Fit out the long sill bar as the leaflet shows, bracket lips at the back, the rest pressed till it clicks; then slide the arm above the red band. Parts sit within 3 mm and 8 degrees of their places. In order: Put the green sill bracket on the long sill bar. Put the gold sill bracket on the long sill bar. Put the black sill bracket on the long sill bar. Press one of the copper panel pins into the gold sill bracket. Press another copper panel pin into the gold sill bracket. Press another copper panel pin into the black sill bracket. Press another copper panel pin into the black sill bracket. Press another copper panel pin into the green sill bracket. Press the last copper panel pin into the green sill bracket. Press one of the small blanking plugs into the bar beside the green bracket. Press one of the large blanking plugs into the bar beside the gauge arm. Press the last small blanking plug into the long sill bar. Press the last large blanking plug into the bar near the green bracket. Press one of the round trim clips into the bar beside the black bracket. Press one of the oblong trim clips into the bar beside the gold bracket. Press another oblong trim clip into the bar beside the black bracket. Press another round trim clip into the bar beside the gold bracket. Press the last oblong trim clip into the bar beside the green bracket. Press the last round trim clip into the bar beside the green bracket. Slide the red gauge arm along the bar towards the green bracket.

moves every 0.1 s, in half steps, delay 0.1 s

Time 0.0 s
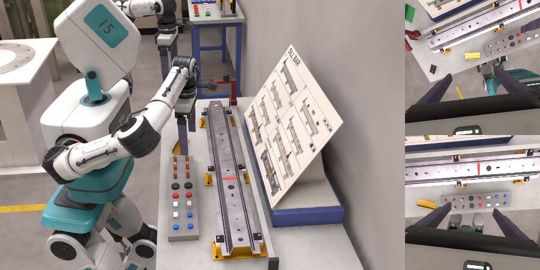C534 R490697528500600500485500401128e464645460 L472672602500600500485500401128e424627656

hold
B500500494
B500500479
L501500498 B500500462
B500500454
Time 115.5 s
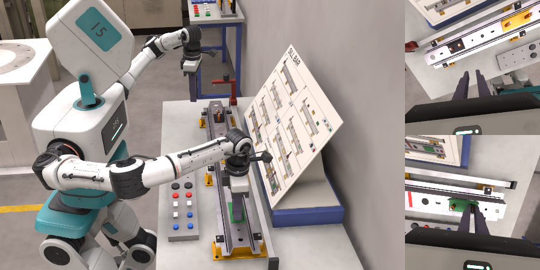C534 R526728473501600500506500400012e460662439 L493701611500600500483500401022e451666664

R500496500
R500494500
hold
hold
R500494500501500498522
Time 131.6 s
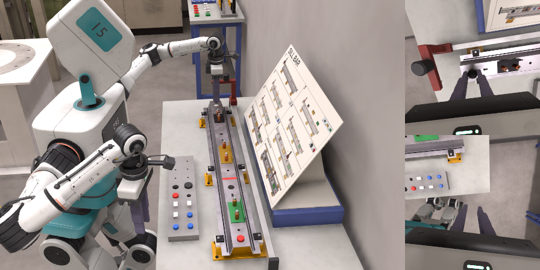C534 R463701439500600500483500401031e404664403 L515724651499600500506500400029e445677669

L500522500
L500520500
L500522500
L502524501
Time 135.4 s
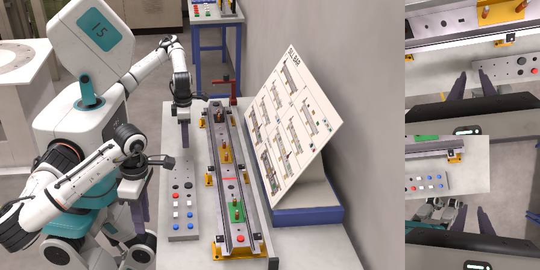C534 R463701439500600500483500401031e404664403 L483731573500600501506501400039e471660647

L479516392e553476395
L481516391
L484516389
L488518389
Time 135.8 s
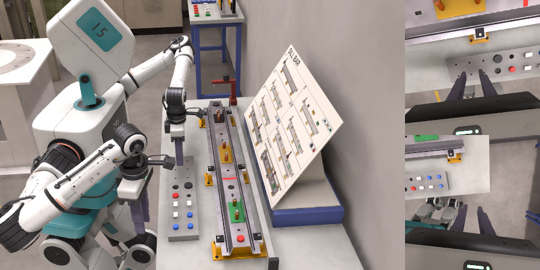C534 R463701439500600500483500401031e404664403 L479734550500600501506501400039e484654623

L492518390
L494520397e512504399
L497522408
L500524435
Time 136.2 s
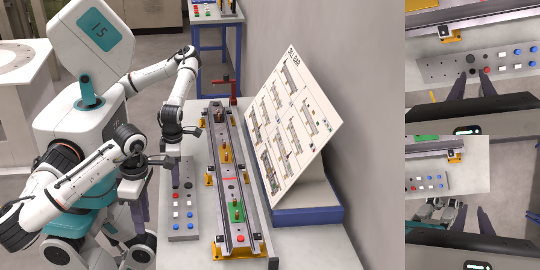C534 R463701439500600500483500401031e404664403 L476738527499600501506501400039e489654599

L502528461
L502524482
L502516494
L501508498
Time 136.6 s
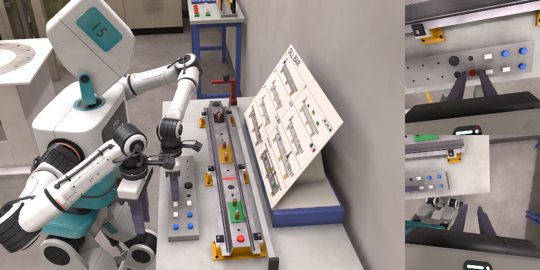C534 R463701439500600500483500401031e404664403 L476744517499600501506501400039e490658589

hold
hold
L500500500500500500461
hold
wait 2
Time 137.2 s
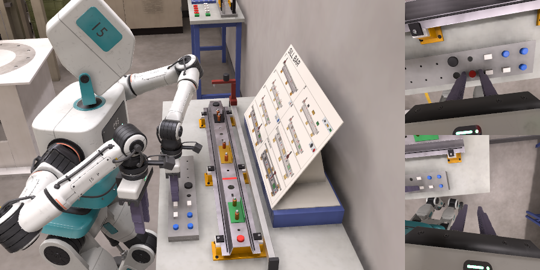C534 R463701439500600500483500401031e404664403 L476745517500600500506500400039e490658589

hold
hold
hold
L500496500
L500492500
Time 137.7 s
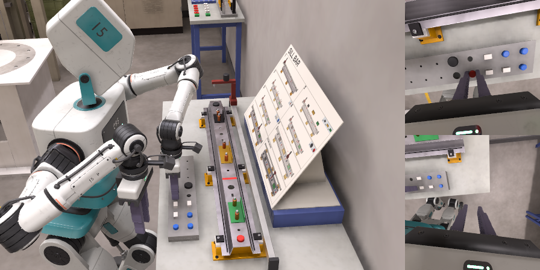C534 R463701439500600500483500401031e404664403 L476745517500600500506500400021e490658589

L500486500
L501478503
L508468513
L516462528
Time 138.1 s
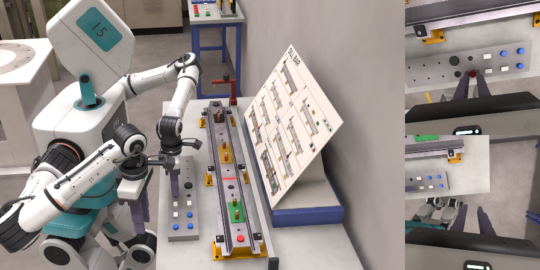C534 R463701439500600500483500401031e404664403 L477741518500600500506500400021e490657589

L528462549
L541464568e493486578
L547466581e488490587
L549470588e485498590
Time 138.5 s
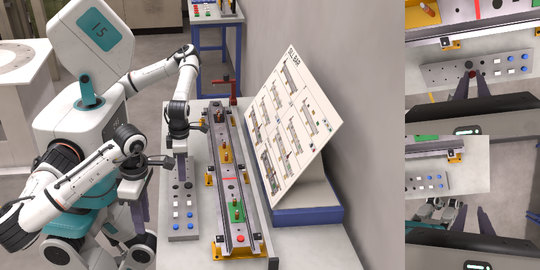C534 R463701439500600500483500401031e404664403 L484732530500600499506499400021e489654602

L551472588e482502587
L553474589e477504581
L553474589e474508578
L553474589e472510571
